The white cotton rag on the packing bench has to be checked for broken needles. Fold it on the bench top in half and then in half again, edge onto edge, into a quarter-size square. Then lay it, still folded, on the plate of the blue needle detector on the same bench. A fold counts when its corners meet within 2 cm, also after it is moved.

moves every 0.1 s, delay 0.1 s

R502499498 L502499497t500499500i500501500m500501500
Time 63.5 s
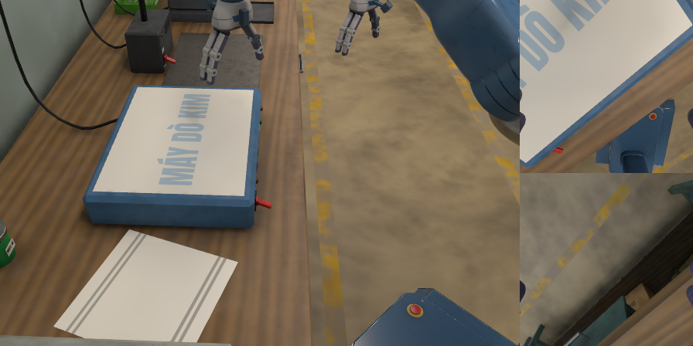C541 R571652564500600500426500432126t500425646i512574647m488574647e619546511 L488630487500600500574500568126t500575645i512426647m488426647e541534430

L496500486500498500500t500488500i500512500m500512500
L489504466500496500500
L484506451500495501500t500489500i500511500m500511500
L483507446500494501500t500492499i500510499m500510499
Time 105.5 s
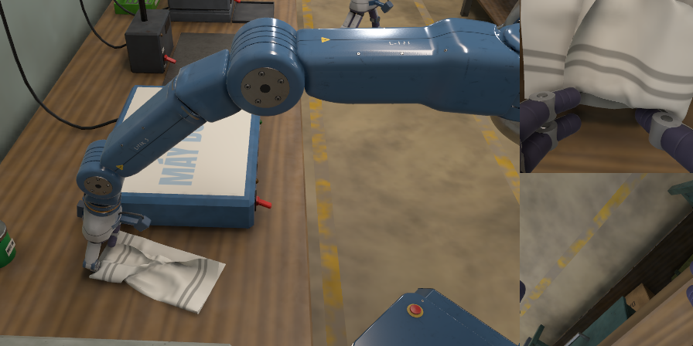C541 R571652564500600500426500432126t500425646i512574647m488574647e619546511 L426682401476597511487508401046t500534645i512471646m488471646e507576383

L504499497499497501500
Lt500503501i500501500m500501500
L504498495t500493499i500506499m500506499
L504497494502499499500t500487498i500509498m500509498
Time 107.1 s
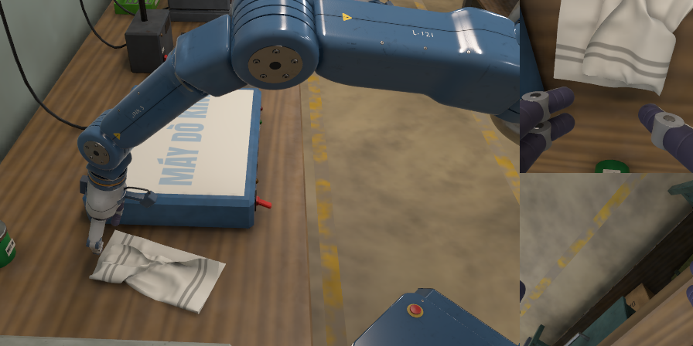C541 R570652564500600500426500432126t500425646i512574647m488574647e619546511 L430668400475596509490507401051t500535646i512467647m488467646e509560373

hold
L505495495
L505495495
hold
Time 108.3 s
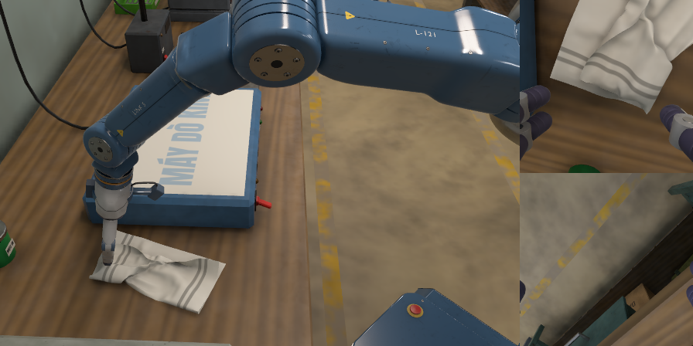C541 R571652564500600500426500432126t500425646i512574647m488574647e619546511 L435668398478597505519509402098t500557646i512442647m488442647e509558370

L515496492501480497500t500503500
L515496492501480497500t500501500
L515496492502480497500
L515496492502480497500
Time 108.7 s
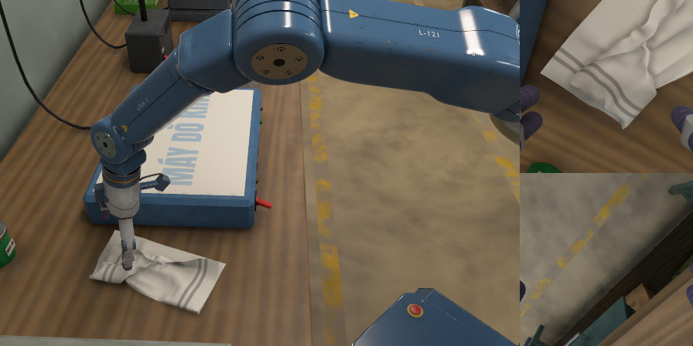C541 R570652564500600500426500432126t500425646i512574647m488574647e619546511 L439668397480598502544510411104t500561645i512440647m488440647e510557369

L515497491501480497500
L514497492501480497500
L514497492501480497500
L515496492501480497500
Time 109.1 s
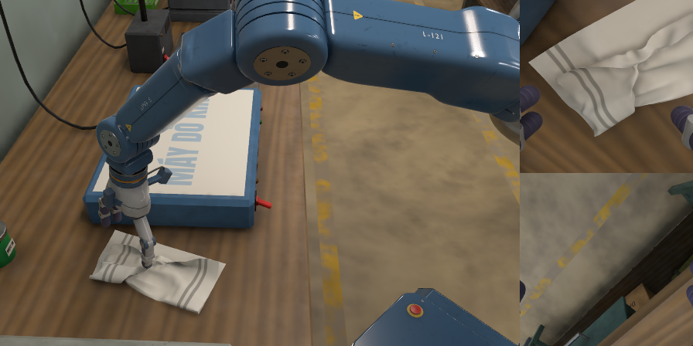C541 R570652564500600500426500432126t500425646i512574647m488574647e619546511 L443668396484599500568510427104t500561645i512440647m488440647e510556366

L515496491501479497500
L515497491501480497500
L517498491501480497500
L519499490501480497500
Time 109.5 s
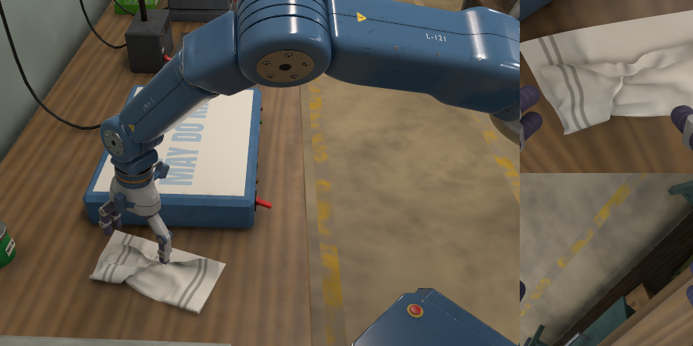C541 R570652564500600500426500432126t500425646i512574647m488574647e619546511 L447668395489599498586508450104t500561645i512440647m488440647e511555364

L521501489502480497500
L524503488502480497500
L526504487501480497500
L527505487501480497500
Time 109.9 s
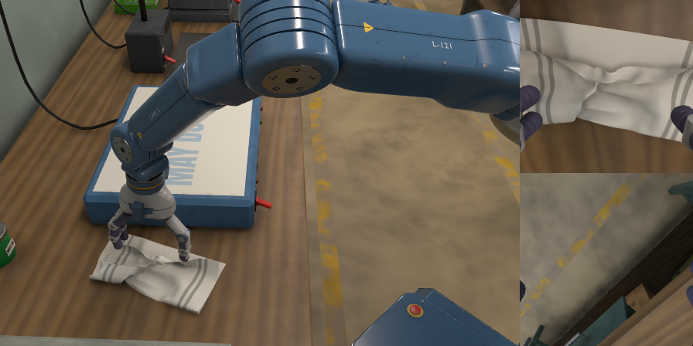C541 R570652564500600500426500432126t500425646i512574647m488574647e619546511 L455670392494600499598505481104t500561645i512440647m488440647e513557356

L527504487501480497500
L526503487501481497500
L518500489501489498500
L510497492500496499500
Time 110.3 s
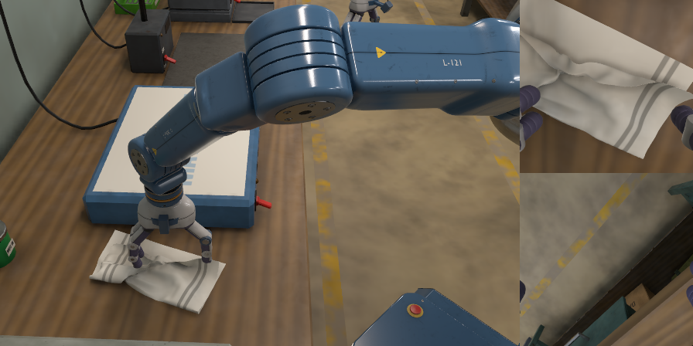C541 R570652564500600500426500432126t500425646i512574647m488574647e619546511 L463673390498600499600502506104t500561645i512440647m488440647e514560349

hold
hold
L507503497
L508510500
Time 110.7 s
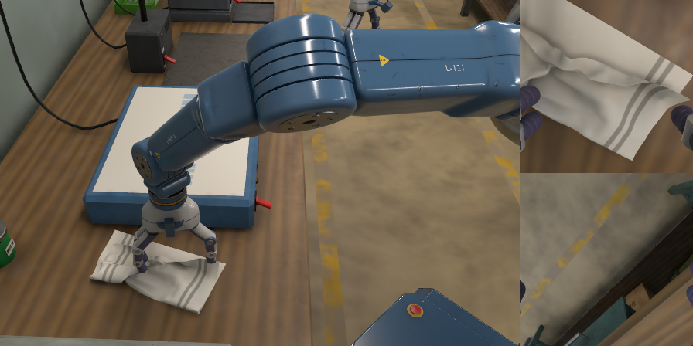C541 R570652564500600500426500432126t500425646i512574647m488574647e619546511 L464674390498600500600502509104t500561645i512440647m488440647e514560350

L508513502
L507511503
L507508502
L507505500
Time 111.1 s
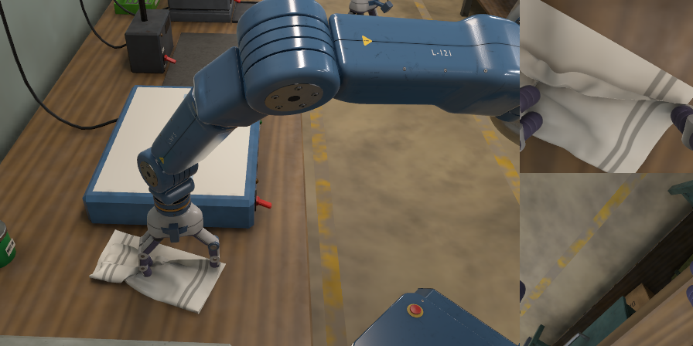C541 R570652564500600500426500432126t500425646i512574647m488574647e619546511 L465681392499600499600501509104t500561645i512440647m488440647e511560360

L506502498
L505499496
hold
hold
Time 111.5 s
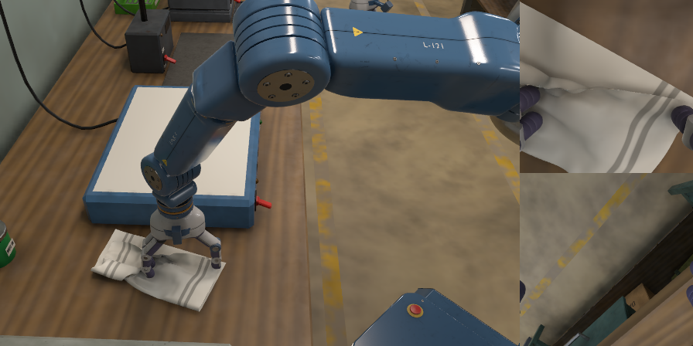C541 R571652564500600500426500432126t500425646i512574647m488574647e619546511 L466683394499600500600501509104t500561645i512440647m488440647e510560362

L503497491
L501497487
L499497482
L497496478
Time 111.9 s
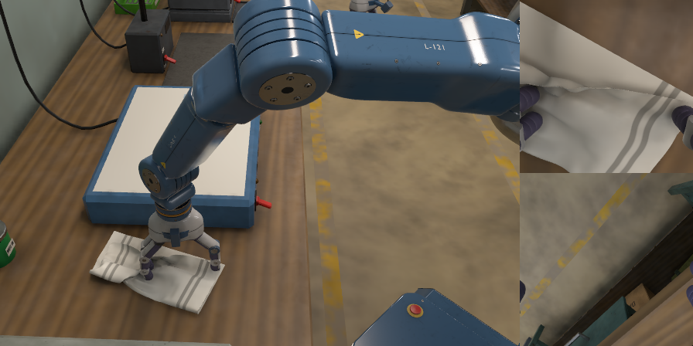C541 R571652564500600500426500432126t500425646i512574647m488574647e619546511 L465683392499600500600501509105t500562645i512440647m488440647e510560361

L495496475t500499501i500501500
L494496473
L494496473t500498501
L494496474
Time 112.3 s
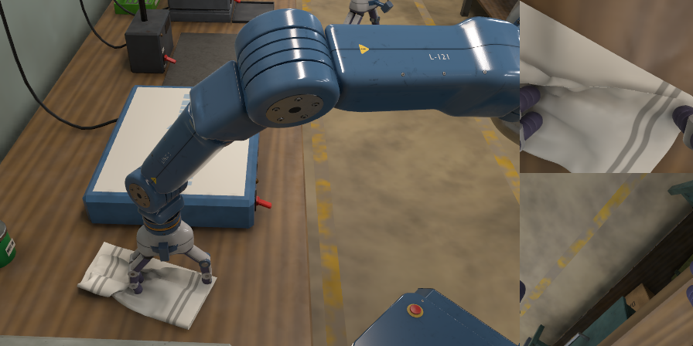C541 R571652564500600500426500432126t500425646i512574647m488574647e619546511 L461683384499600500600501509105t500562646i512440647m488440647e511563356

L495496477
L497496480
L500496484t500498500
L502496488t500497500
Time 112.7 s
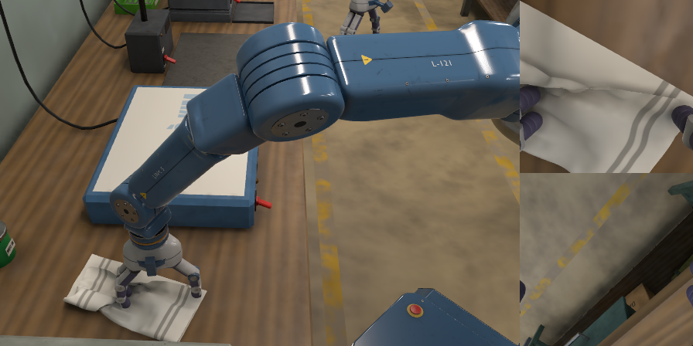C541 R571652564500600500426500432126t500425646i512574647m488574647e619546511 L457683377499600500600501509105t500562646i512440647m488440647e512565352

L503496491
L504495494i500499500
L505492495
L505487495t500494500i500506500m500506500
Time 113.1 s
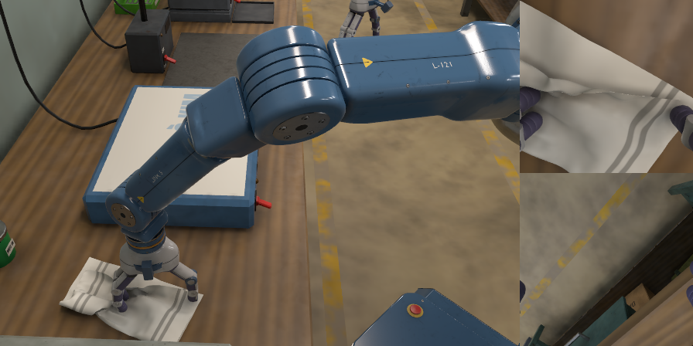C541 R571652564500600500426500432126t500425646i512574647m488574647e619546511 L457683375499600500600501509103t500560646i512440647m488440647e512565352

L503481496500498501500t500489500i500512500m500512500
L500478498499495501500i500512500m500512500
L497480500499491501500t500492500i500512500m500512500
L495484501498487502500i500512500m500512500
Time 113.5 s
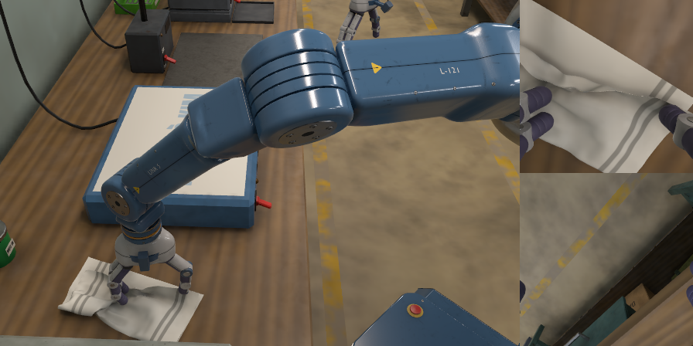C541 R571652564500600500426500432126t500425646i512574647m488574647e619546511 L455678376498600499599502514083t500550646i512451647m488451647e514564348

L492487502497483503500t500496500i500512500m500512500
L492489503497482504500t500495500i500512500m500512500
L492490504497481504500t500492500i500512500m500512500
L492490503497481504500t500492500i500512500m500512500
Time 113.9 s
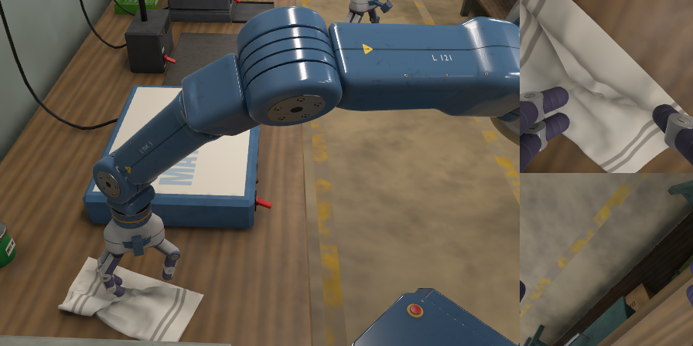C541 R570652564500600500426500432126t500425646i512574647m488574647e619546511 L448674379494600494591508540061t500544646i512466647m488466647e511561357

L492490503497481504500t500489500i500512500m500512500
L492490503497481504500t500488500i500505500m500505500
L492492503497481504500t500488500i500505500m500505500
L492493503497481504500t500495500i500501500m500501500
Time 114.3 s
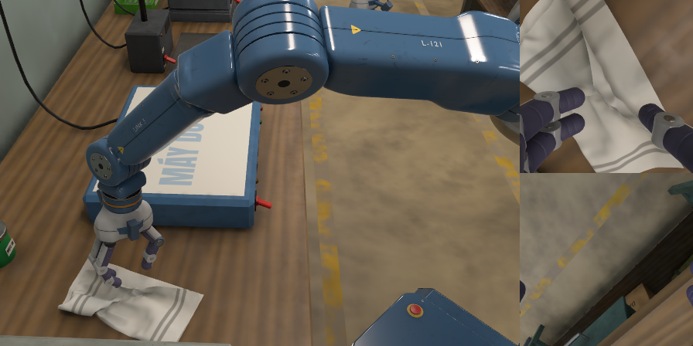C541 R570652564500600500426500432126t500425646i512574647m488574647e619546511 L444672382491599489579514560041t500533646i512475647m488475647e510560363

L492494503497481504500t500491498i500510498m500510498
L492494503497481504500t500495500i500501500m500501500
L492495503497481504500t500491497i500506498m500506498
L492495502497481504500t500499501i500497501m500497501
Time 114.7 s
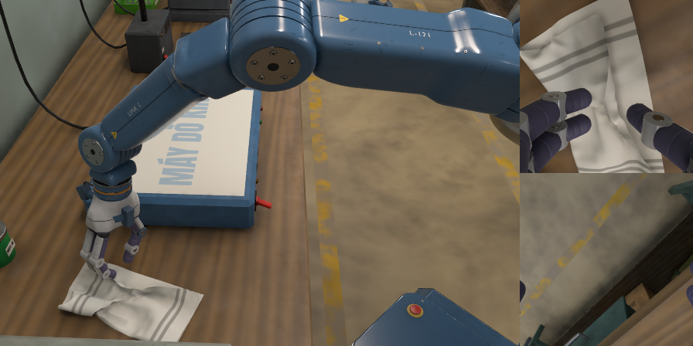C541 R570652564500600500426500432126t500425646i512574647m488574647e619546511 L438670385490598481555521581027t500523645i512480646m488480646e508562376

L492495502497481504500
L493495502497482504500
L497496500498489503500
L502496497499496501500
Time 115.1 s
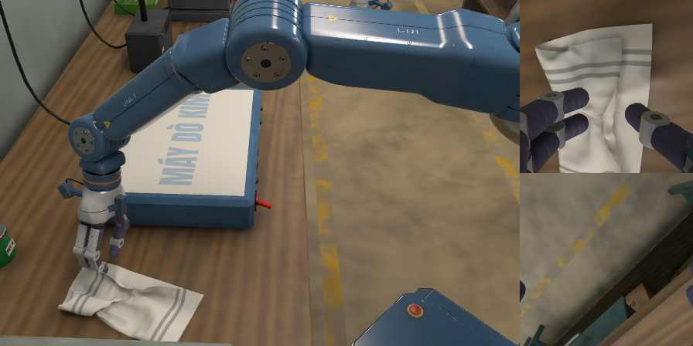C541 R570652564500600500426500432126t500425646i512574647m488574647e619546511 L433670388490597476534526590029t500524646i512478647m488478647e507567383

hold
hold
hold
hold
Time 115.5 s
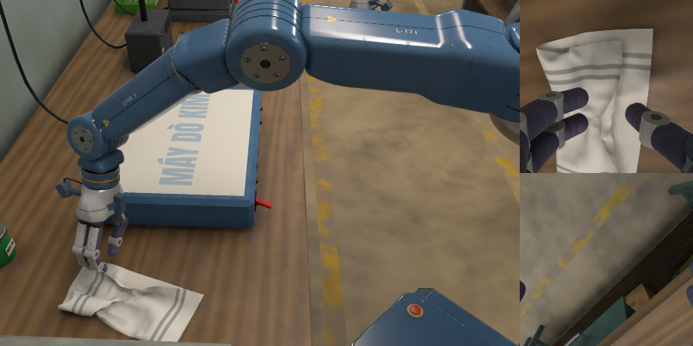C541 R571652564500600500426500432126t500425646i512574647m488574647e619546511 L433670387490597476534526590029t500524646i512478647m488478647e507567384

L504497495
hold
hold
hold
L503502494502501500500t500498499i500502499m500501499
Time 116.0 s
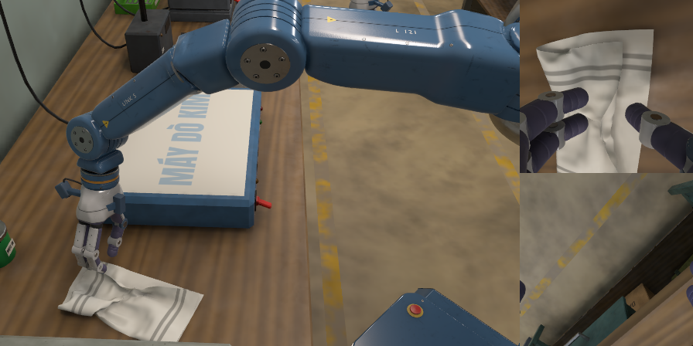C541 R570652564500600500426500432126t500425646i512574647m488574647e619546511 L433670387491597476534526590029t500524646i512478647m488478647e507567384

L501508493504503500500t500495498i500504499m500504499
L501512492505504500500t500498500i500501500m500501500
L502511493505504501500t500496499i500503499m500503499
L503510494504503501500i500502500m500502500
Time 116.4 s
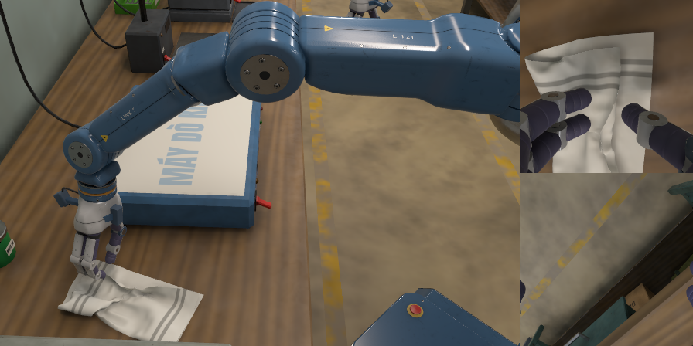C541 R570652564500600500426500432126t500425646i512574647m488574647e619546511 L432675387490598482539520590024t500521645i512480646m488480646e507571383

L504508495t500500501i500501500m500500501
L505507496t500498500i500502500m500502500
L505506497500500500500t500501500i500499500m500499500
L505504496t500496499i500503500m500503499
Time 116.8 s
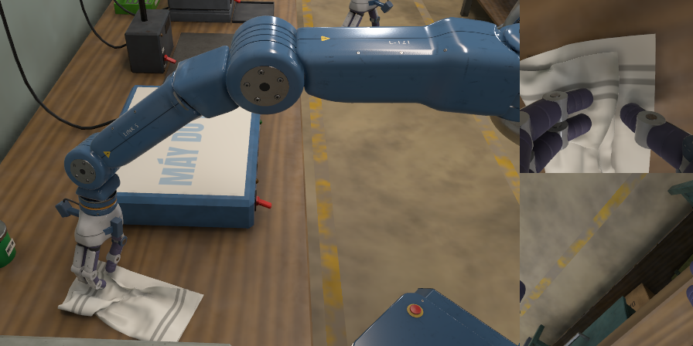C541 R571652564500600500426500432126t500425646i512574647m488574647e619546511 L431680386489598485541518590021t500519645i512482646m488481646e507575383

L506502496t500499500i500500501m500501500
L506500496t500497500i500502500m500503500
Lt500498500
Lt500500501m500500501
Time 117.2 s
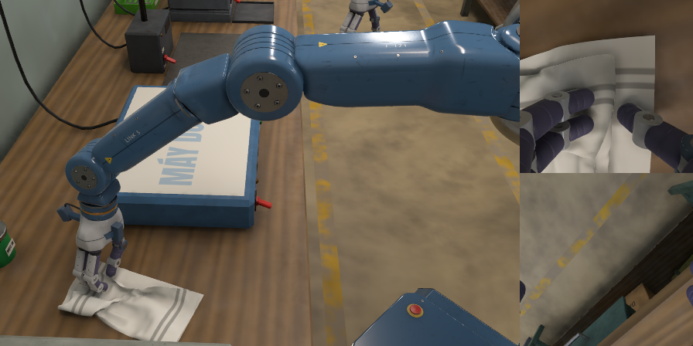C541 R571652564500600500426500432126t500425646i512574647m488574647e619546511 L431682386490598486541517589016t500516644i512483646m488483646e507579384

Lt500498499i500503499m500502499
Li500504499
L506496495t500498499m500502499
Lt500499500i500502500
hold
Lt500499502i500502501m500502501
hold
Lt500498501i500503501m500503501
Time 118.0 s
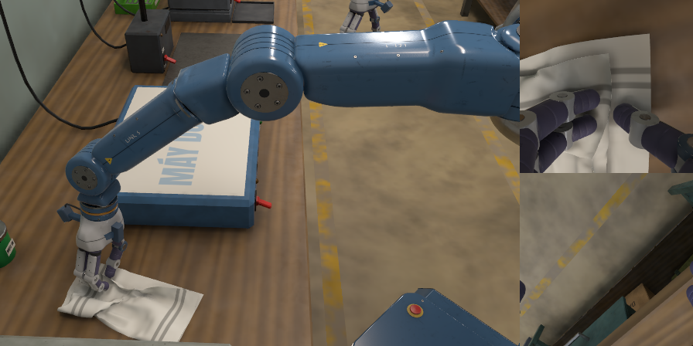C541 R571652564500600500426500432126t500425646i512574647m488574647e619546511 L431682386490598486541517590011t500514645i512487646m488486646e507578384

Lt500496500i500504500m500504500
Lt500495500i500504500m500504500
Li500505500m500505500
Lt500496500i500505500m500504500
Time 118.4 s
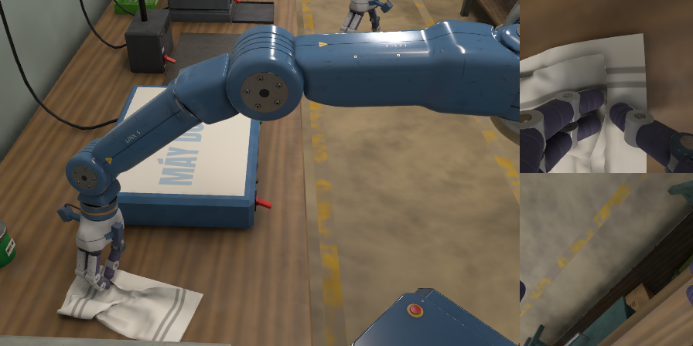C541 R570652564500600500426500432126t500425646i512574647m488574647e619546511 L431682386490598486541517590004t500510645i512491646m488489646e507578384

Lt500496500i500505500m500504500
Lt500496500i500505500m500505500
Lt500496500i500505500
Lt500495500i500505500m500505500
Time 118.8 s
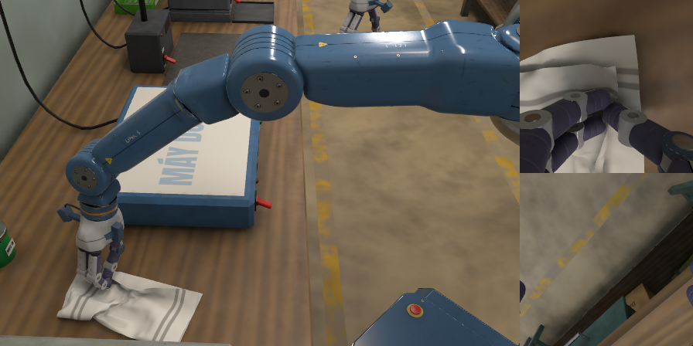C541 R570652564500600500426500432126t500425646i512574647m488574647e619546511 L431682386490598486541517590000t500506646i512495647m488494647e507579384

Lm500506500
Lt500495498i500505498m500504499
Lt500493497i500507497m500506497
Lt500492497m500507497
